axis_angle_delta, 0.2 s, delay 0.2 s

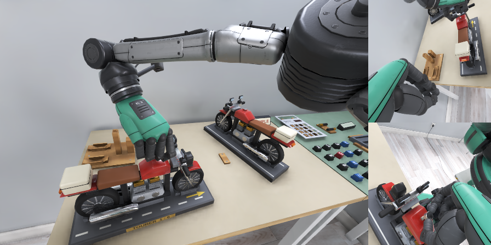R 477 -44 175, 0 -2 -100, -83 -56 1, 4, tips 18 33 107, 19 59 107, 6 44 66, -10 42 58, -22 41 53. L 467 299 289, -1 -1 -100, -57 82 0, 0, tips 15 -42 124, 24 -50 126, 6 -49 124, -10 -42 60, -21 -40 54. Base. Camera 213 -24 432, 81 -24 -53, -24 -97 7

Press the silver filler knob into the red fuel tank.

right position: 0.0 0.0 -0.7; gripper: 0.1; thumb: 0.0 0.2 -0.1; index: 0.0 -0.2 -0.1; middle: 0.0 0.0 0.2; ring: 0.0 0.0 0.1; little: 0.0 0.0 0.1
left position: 0.0 0.0 0.0; thumb: 0.0 -0.3 -0.1; index: -0.1 0.2 -0.1; middle: 0.0 0.1 0.0; ring: 0.0 0.0 0.0; little: 0.0 0.0 0.0
base: 0.0 0.0 0.0
